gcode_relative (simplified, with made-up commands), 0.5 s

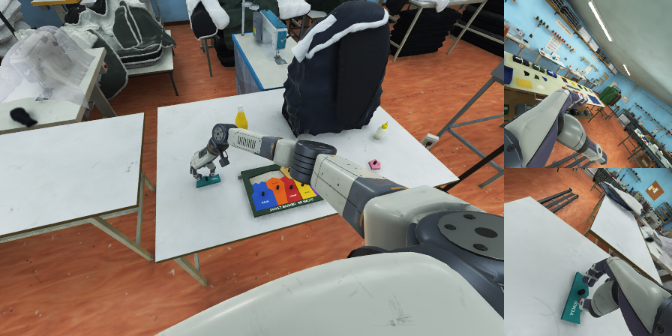R 636 -51 40, 0 0 -100, 22 97 0, 27, tips 15 26 124, 24 68 125, 6 68 125, -10 40 66, -22 39 59. L 211 648 635, 31 94 -15, 94 -33 -12, 96, tips 15 12 123, 21 -106 124, 4 -106 125, -13 -107 122, -28 -104 102. Head -24 52. Camera 119 -30 711, 56 -25 -79, -40 -92 0

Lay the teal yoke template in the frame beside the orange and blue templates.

T1 G91 G1 X0.0 Y0.1 Z-12.3 A0.0 B0.0 C0.0 S12.3
T1 M100 (thumb) 0.2 5.1 0.0
T1 M100 (index) 0.0 -6.3 0.0
T1 M100 (middle) 0.0 -6.3 0.0
T2 G91 G1 X0.1 Y0.0 Z0.0
